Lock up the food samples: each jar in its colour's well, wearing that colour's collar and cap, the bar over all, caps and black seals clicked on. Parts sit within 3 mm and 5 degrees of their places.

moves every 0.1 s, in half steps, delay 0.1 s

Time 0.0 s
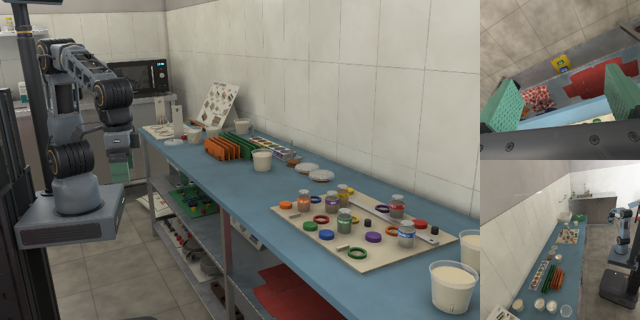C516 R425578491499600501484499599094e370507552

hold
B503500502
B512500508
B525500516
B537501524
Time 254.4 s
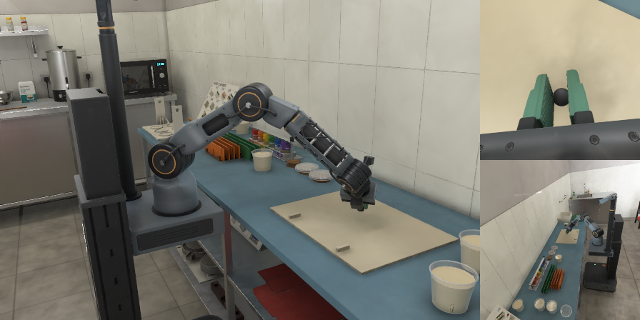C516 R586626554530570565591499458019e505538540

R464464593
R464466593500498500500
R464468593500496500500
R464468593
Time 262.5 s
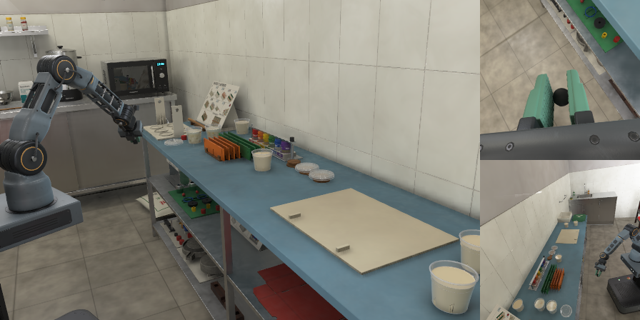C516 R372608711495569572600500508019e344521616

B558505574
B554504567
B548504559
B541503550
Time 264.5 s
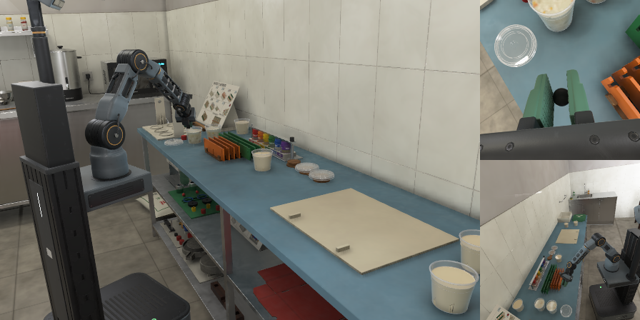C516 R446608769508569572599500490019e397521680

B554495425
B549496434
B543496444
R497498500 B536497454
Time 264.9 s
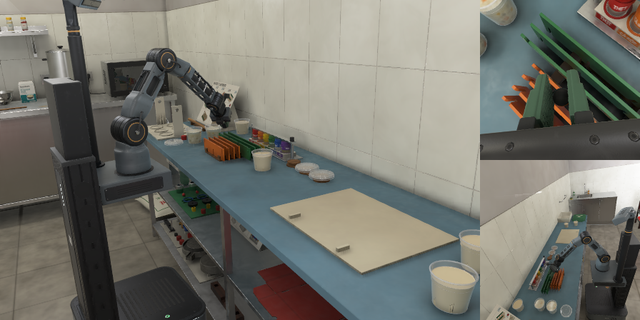C516 R483608763520569569596500473019e423521683

B527498466
R496498502 B518498479
B509498490
R497498500
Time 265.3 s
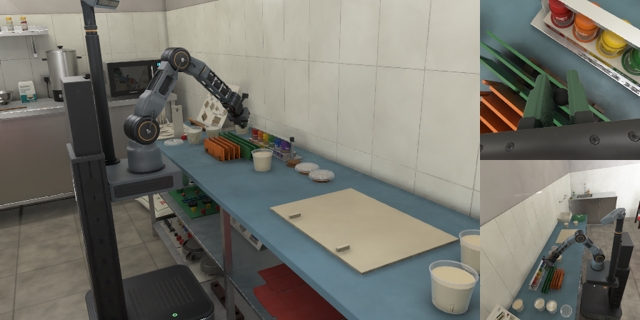C516 R499608759525569568594500465019e433521684

R497500500
hold
hold
hold
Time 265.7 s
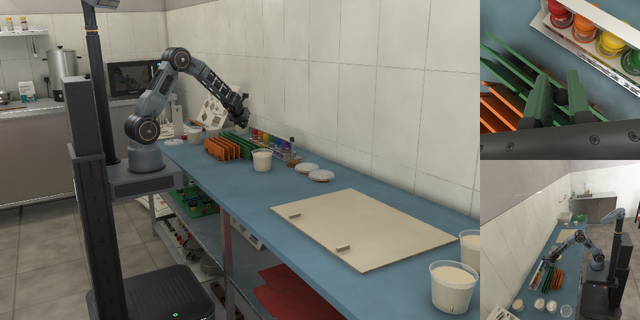C516 R498608759525569568594500465019e433521684

R500490506 B500500500
R503482515
R507480541500504500500
R513484564500506500500
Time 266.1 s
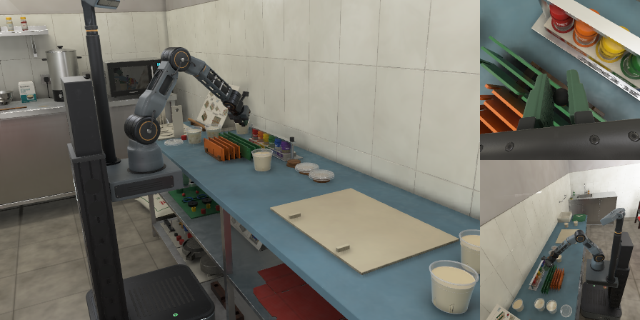C516 R499605763526569567594500465019e432521685

R517492584500506500500
R519498594500506500500
R520504596500506500500
R520510596503506500500
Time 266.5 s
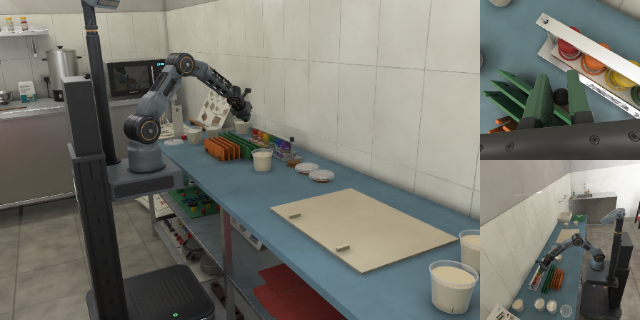C516 R503605782528570566592500461019e436529696

R521516592503506500500
R517518587500506500500
R514518573500506500500
R511518557
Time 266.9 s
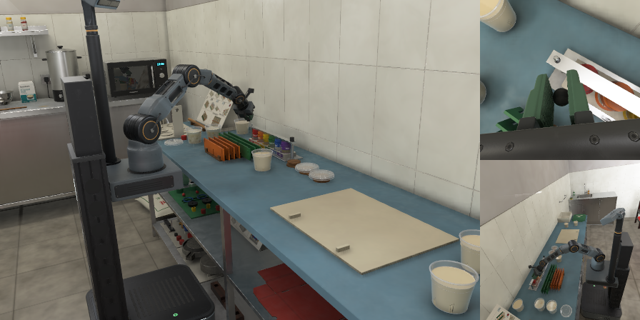C516 R506609801531570564590500456019e440543707

R508516536501504498500
R506512521
R502504510
hold
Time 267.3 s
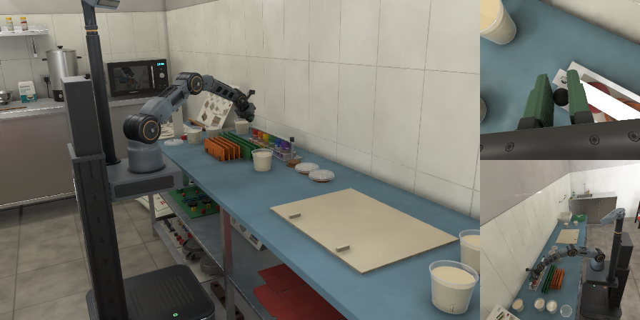C516 R507611806533569564589500455019e441549711

hold
hold
R505502507
R510504516
R513510522
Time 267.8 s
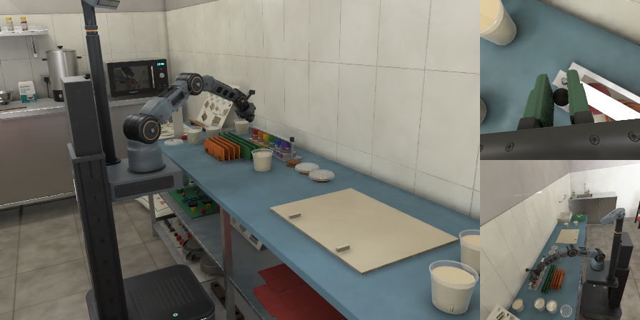C516 R508612807532569564589500455019e441552712

R513514522
R509520514
R503524505
R502524501
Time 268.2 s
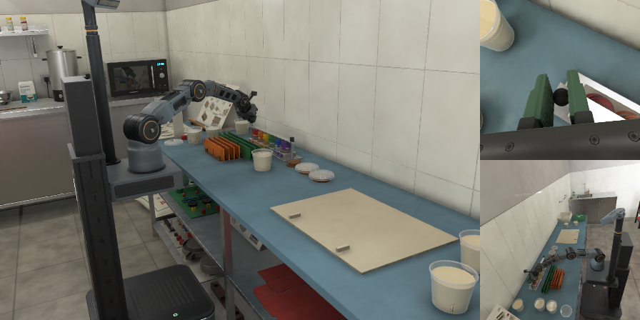C516 R510615810532570564589500455019e443558714

R500526500
R500522500
R500528497
hold
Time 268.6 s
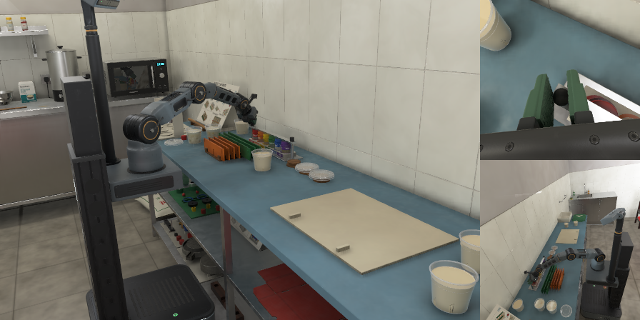C516 R510617810533568565589499455019e443559714

R500524500
R500512500
R498500499
R498496499
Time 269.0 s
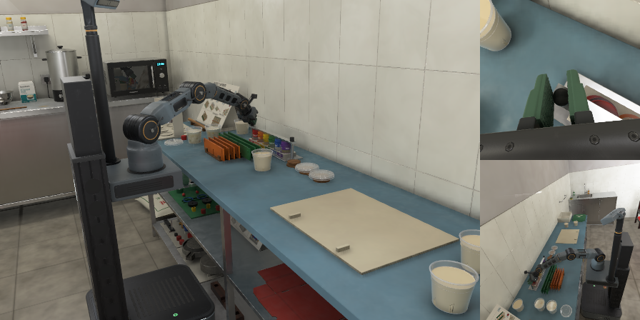C516 R510617810533569564589499455019e443559714

hold
hold
R498498499500500500500
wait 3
R500500500
hold
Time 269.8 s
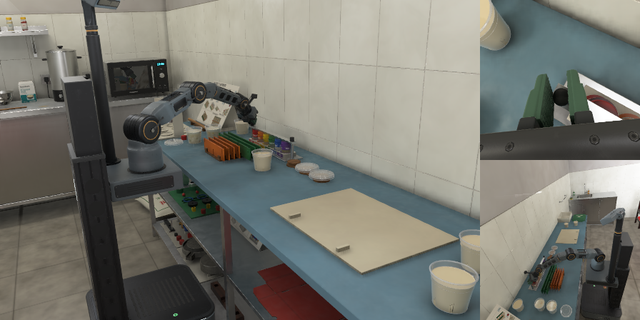C516 R510617810533569564589499455019e443559714

hold
hold
R500500500500500500510
R500500500500500500509
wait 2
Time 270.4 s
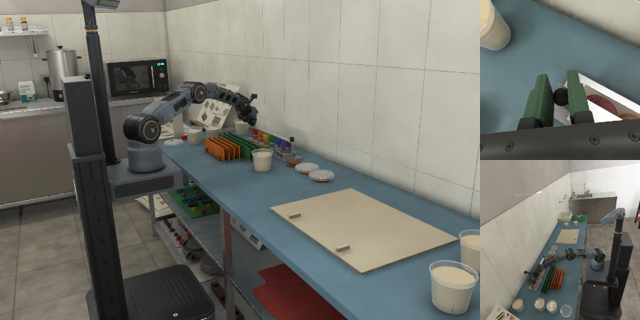C516 R510617810533569564589499455028e443559714

hold
hold
R500496500
R498486499
R498472499500500503540
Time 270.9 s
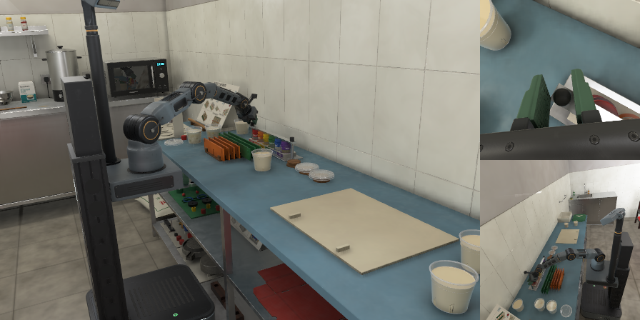C516 R510616810533569564589499455028e443558714

R498456496500498503540
R497442492500498500540
R483438474500500500540
R466442457500500500534
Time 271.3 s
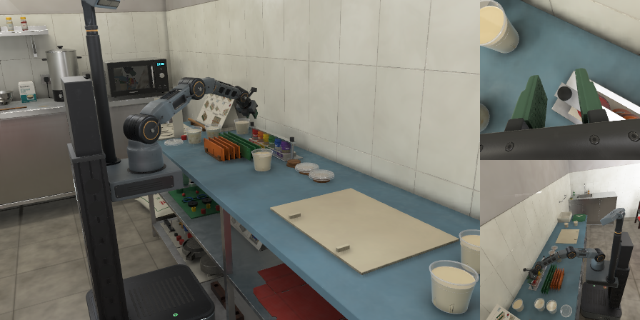C516 R509605808532569565590500456045e441550711

R455448439
R450454433
R450460433
R452464437
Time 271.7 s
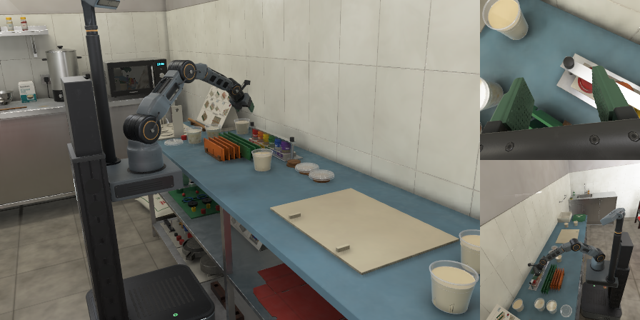C516 R499595795532569565590500456070e433531700

R458472445
R467478456
R480486472
R489492482
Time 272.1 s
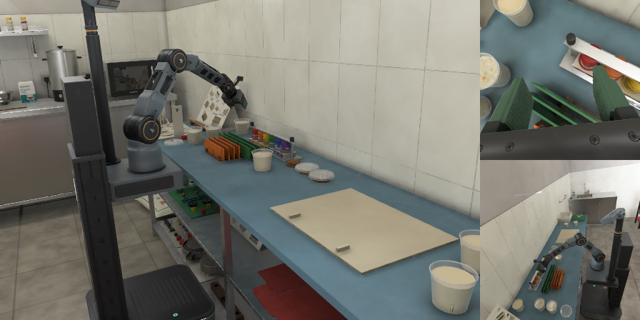C516 R492590785532569565590500456070e426522692

hold
R498498499
hold
hold
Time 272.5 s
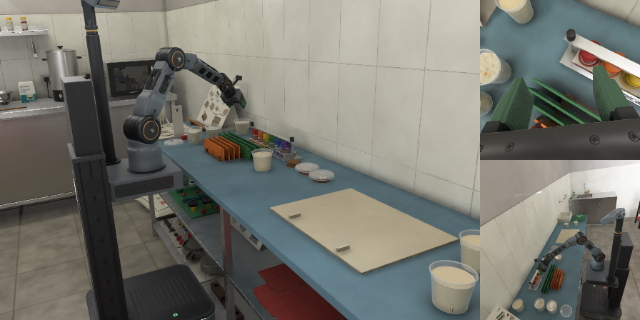C516 R491589784532569565590500456070e426521691

hold
hold
hold
hold
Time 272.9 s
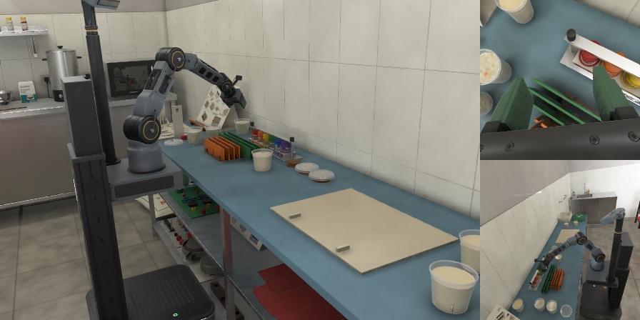C516 R491589784532570565590500456070e426521691

hold
hold
hold
hold
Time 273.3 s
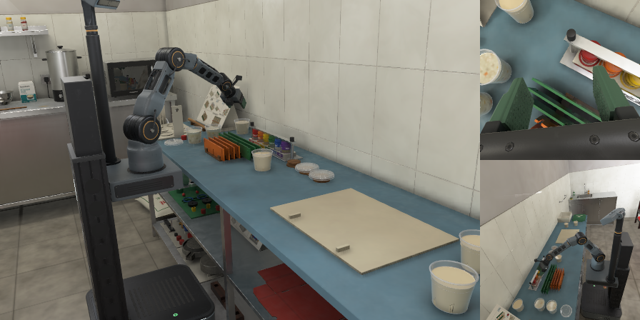C516 R491589784532570565590500456070e426521691

done
